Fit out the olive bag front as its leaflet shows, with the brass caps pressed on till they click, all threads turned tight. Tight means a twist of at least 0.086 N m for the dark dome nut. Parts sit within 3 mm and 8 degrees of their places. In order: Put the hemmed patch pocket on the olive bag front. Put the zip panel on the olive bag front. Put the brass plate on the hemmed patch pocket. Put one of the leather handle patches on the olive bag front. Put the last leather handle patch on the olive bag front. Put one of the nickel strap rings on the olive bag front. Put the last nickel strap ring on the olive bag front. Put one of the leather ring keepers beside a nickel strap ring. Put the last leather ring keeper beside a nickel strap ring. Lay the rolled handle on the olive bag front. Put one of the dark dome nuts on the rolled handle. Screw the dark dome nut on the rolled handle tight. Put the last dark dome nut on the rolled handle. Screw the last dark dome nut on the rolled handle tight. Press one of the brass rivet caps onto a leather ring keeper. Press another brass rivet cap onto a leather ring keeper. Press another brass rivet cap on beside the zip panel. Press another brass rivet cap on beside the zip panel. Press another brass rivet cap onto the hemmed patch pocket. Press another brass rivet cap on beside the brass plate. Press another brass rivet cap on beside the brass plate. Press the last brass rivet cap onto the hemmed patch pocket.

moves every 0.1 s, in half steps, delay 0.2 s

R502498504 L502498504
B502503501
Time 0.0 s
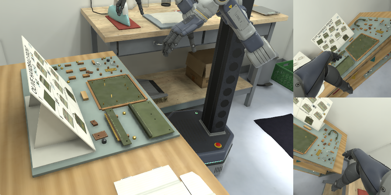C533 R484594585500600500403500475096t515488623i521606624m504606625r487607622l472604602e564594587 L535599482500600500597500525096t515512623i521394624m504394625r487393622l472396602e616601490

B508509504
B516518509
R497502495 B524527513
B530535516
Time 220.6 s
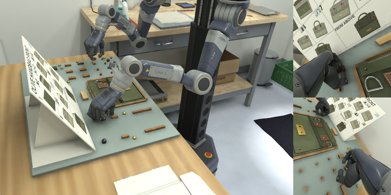C533 R445642547501600500449500414011t518529607i518565608m507544574r490541566l479539559e493640616 L464658450497600498583503556009t517471606i518437608m507457574r490460566l479461560e559634485

Lt500497500i500505500
Lt500500499i500502499
Lt501498499i501503498m500500498r500500498l500500498
Lm500500497r500500497
Lt501496499i501505498m500500497l501500497
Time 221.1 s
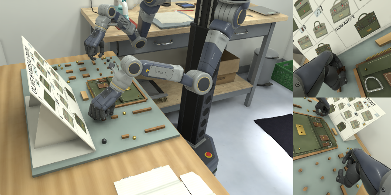C533 R445642547501600500449500414011t518529607i518565608m507544574r490541566l479539559e493640616 L464658450497600498583503556006t517469606i518440608m507457574r490460566l479461560e559634485

Lt500496499i501506498m500500497r500500497
Lt500495498i501507497m500500497r500500497l501499497
L502500499m500500497
L502496499t500494497i501508496m500500497r500500497l500500498
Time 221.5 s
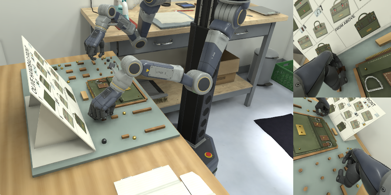C533 R445642547501600500449500414011t518529607i518565608m507544574r490541566l479539559e493640616 L464658450497600498583503556005t518468606i518440608m507457570r490460562l479461557e559634485

L502490499i501509496m500500497l500500498
L503482501t500493496i501510495m500500497r500499498
L504476505500504500500
L504476509500518500500m500499498r499499498l500499498
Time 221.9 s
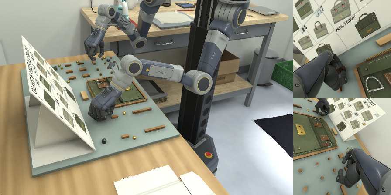C533 R445642547501600500449500414011t518529607i518565608m507544574r490541566l479539559e493640616 L464657450497600498583503556005t518468607i518440609m507457566r491460559l479460554e558633485

L509482515500532500500
L514490525500548500500
L514496531502560499500i502509495m500499499r500499499l500499499
L515498533502564499500
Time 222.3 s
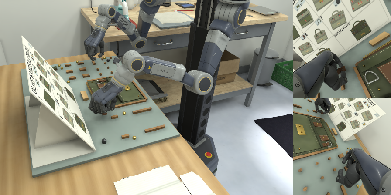C533 R445642547501600500449500414011t518529607i518565608m507544574r490541566l479539559e493640616 L465653453497600499592503540005t518468607i518440609m507456564r490459557l478459552e559633483

L517498532502566499500
L516498534502568499500m500500499r500499499
L516498534499566498500e494482474
L516498534499566498500
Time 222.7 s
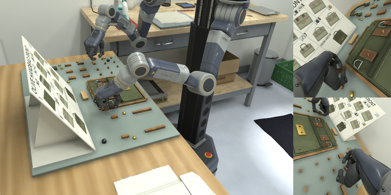C533 R445642547501600500449500414011t518529607i518565608m507544574r490541566l479539559e493640616 L468653459498600500600502498006t518468607i518440609m507455563r490458557l478459551e561632481

L518500534502566499500
L516498534502566499500
L515498533499566498500
L515498533499564498500
